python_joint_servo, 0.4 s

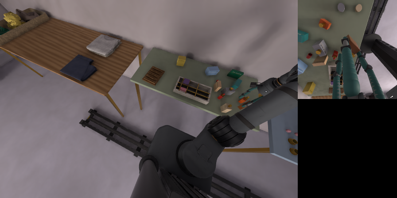R joints 24 8 37 86 -18 67 -10, 559 -282 133, 1 0 -100, -65 -76 -1, 64. Torso joints 759. Base. Camera -2 195 753, 42 20 -89, 43 -90 0
arm.servo_j([0.414, 0.142, 0.641, 1.500, -0.310, 1.167, -0.173])
arm.gripper.move(0.064)
torso.move(0.759)
base.move(0.000, 0.000, 0.000)

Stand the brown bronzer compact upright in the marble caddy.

arm.servo_j([0.332, 0.078, 0.506, 1.509, -0.370, 1.339, -0.189])
arm.gripper.move(0.059)
